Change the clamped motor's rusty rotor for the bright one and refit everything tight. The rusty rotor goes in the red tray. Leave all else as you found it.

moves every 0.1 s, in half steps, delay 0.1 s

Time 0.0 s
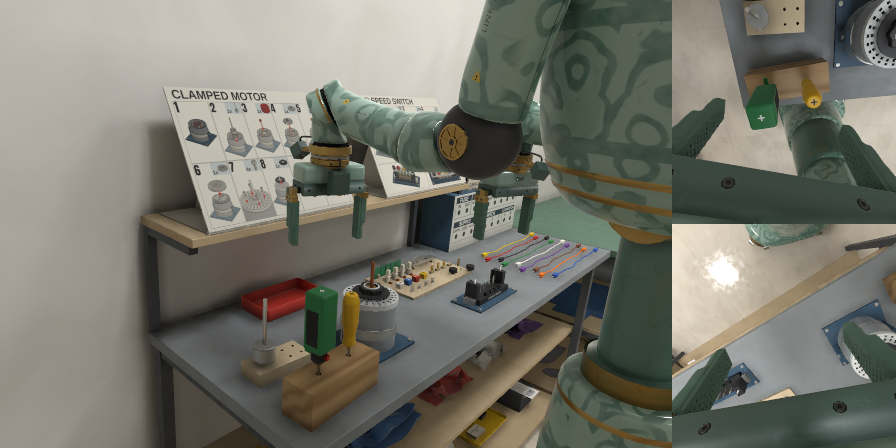C516 R586566478500600501412500452110e645514436 L500564446499600500588501548110e544513388

hold
Le485500488
Le459500472
Le440498461
Le430494460
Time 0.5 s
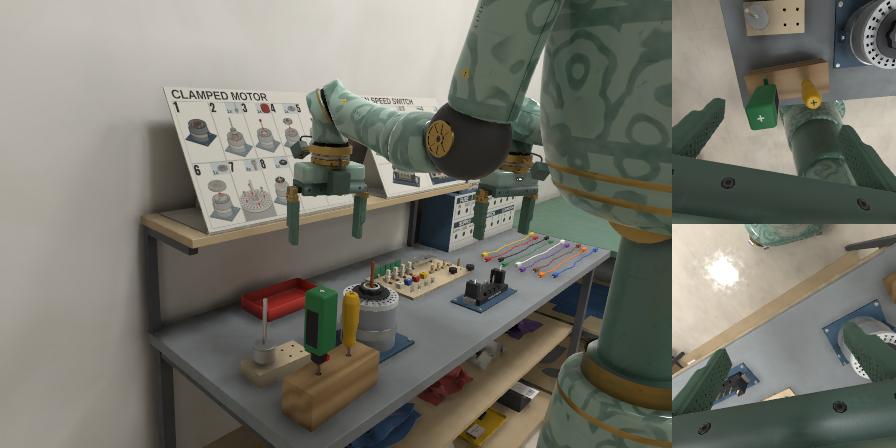C516 R586566479500600500412500452110e645514436 L500564446499600500588501548110e540513386

L501500498e426488463
Le423480466
Le421474471
L501498498e423468478
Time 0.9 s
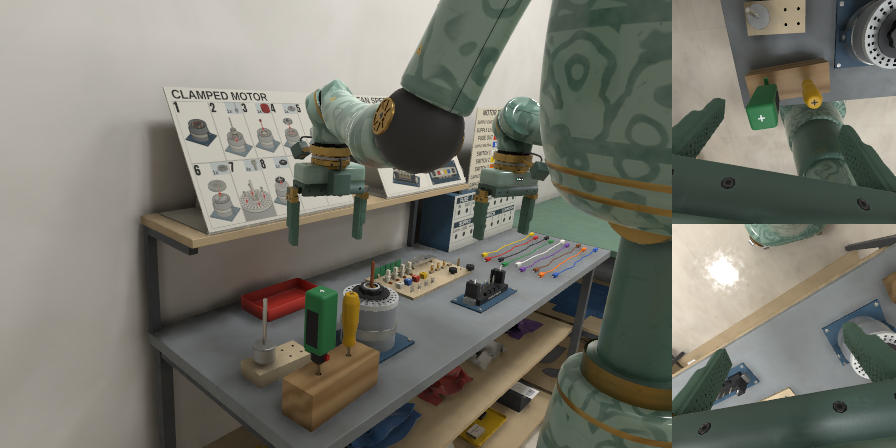C516 R586566478500600501412500452110e645514436 L500564446499600500588501548110e525510378

Le423462483
L501500498e425458490
Le429454496
Re506500506 L501500498e442458500
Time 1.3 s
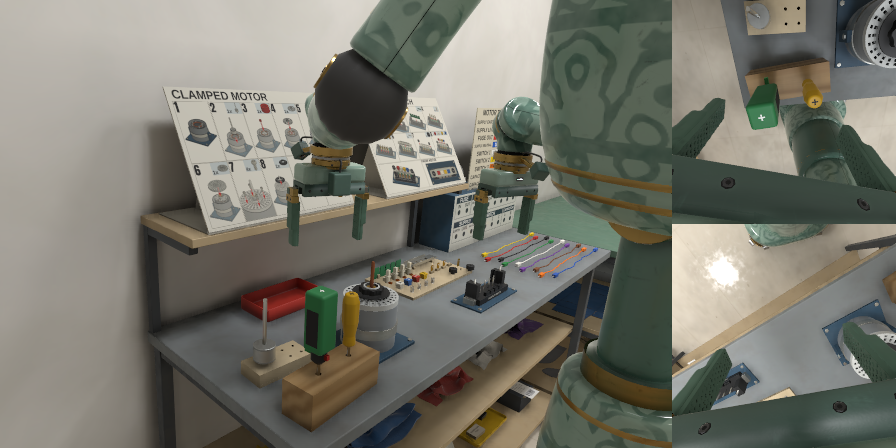C516 R586566478500600501412500452110e645514436 L500564446499600500588501548110e510503374

R500498500e522498533 L499498497e468474501
Re536496558 Le487490502
Re540490572
Re538484578
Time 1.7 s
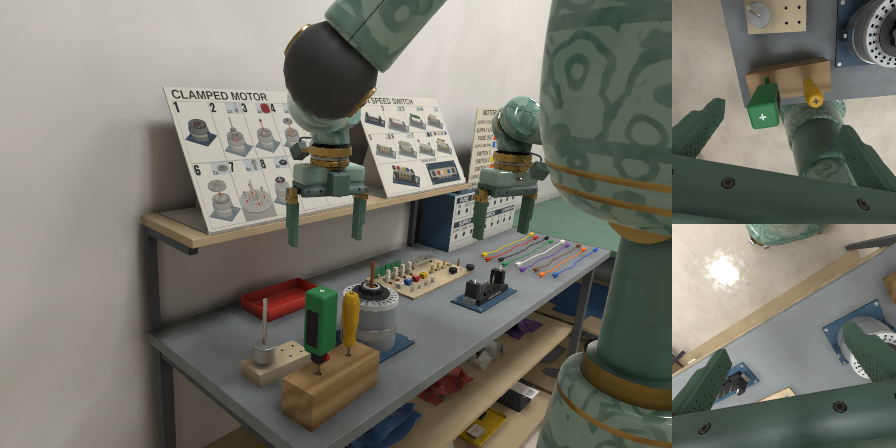C516 R585566478500600501412501452110e649513442 L500564446499600500588501548110e502497374

Re533476580
Re528470580
Re520464580
Re514460578
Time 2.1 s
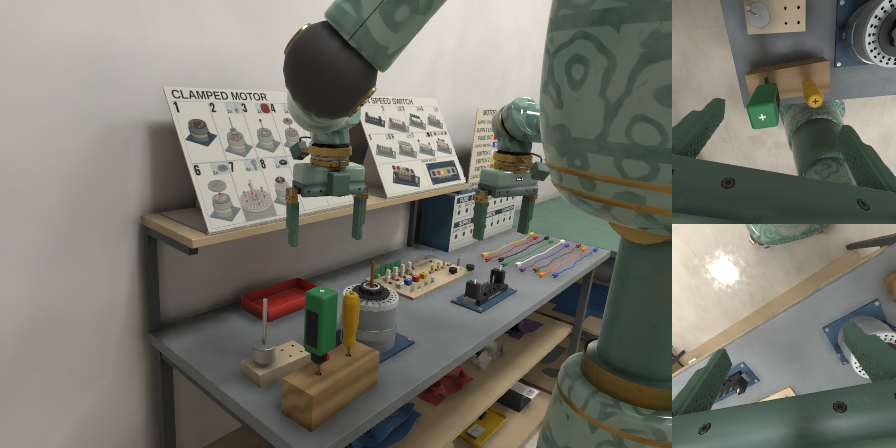C516 R585566478500600501412501452110e656509458 L500564446499600500588500548110e502497374

Re509456576
Re502452571
Re496448569
Re492444563 L500498500
